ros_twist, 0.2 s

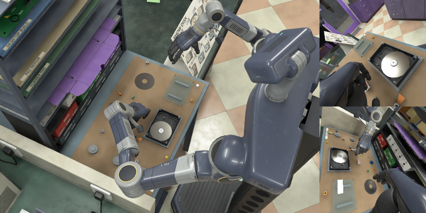R 397 -252 1106, 0 -1 -100, 64 77 0, 96, tips 15 -12 123, 21 106 124, 4 106 125, -13 107 122, -28 104 102. L 471 45 946, 1 7 -100, 30 95 7, 29, tips 15 -16 108, 16 -76 108, 6 -44 74, -10 -40 66, -21 -39 59. Base. Camera 129 654 2359, 18 -45 -88, -91 -42 3

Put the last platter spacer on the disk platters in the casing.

right_twist: {linear: {x: 0.000, y: 0.000, z: 0.000}, angular: {x: 0.00, y: 0.00, z: 0.00}}
right_gripper: {position: 0.096}
right_thumb: {thumb_x: 0.000, thumb_y: 0.000, thumb_z: 0.000}
right_index: {index_x: 0.000, index_y: 0.000, index_z: 0.000}
right_middle: {middle_x: 0.000, middle_y: 0.000, middle_z: 0.000}
right_ring: {ring_x: 0.000, ring_y: 0.000, ring_z: 0.000}
right_little: {little_x: 0.000, little_y: 0.000, little_z: 0.000}
left_twist: {linear: {x: 0.127, y: 0.034, z: -0.007}, angular: {x: -0.09, y: 0.01, z: -0.35}}
left_gripper: {position: 0.025}
left_thumb: {thumb_x: 0.003, thumb_y: -0.021, thumb_z: -0.008}
left_index: {index_x: 0.008, index_y: 0.014, index_z: -0.008}
left_middle: {middle_x: 0.000, middle_y: -0.004, middle_z: -0.013}
left_ring: {ring_x: 0.001, ring_y: 0.001, ring_z: -0.012}
left_little: {little_x: -0.001, little_y: 0.004, little_z: -0.008}
cmd_vel: {linear: {x: 0.000, y: 0.000}, angular: {z: 0.00}}
